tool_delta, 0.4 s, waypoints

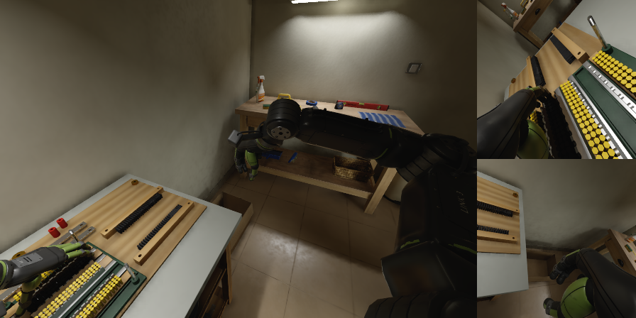R 26 329 438, 0 100 0, -50 1 87, 30, tips 15 24 124, 24 69 125, 6 69 125, -10 40 66, -21 39 59. L -470 532 235, -13 99 5, -40 -1 -91, 96, tips 15 31 111, 21 -122 113, 4 -122 114, -13 -119 114, -28 -115 94. Base. Camera 591, 0 54 84, 100 0 0

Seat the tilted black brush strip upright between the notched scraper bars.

R500501500500500500501t501500500i500500500m500500500r500500500l500500500 L499500504500502500500t499497502i500501501m500500500r500500500l500500500 B500500500
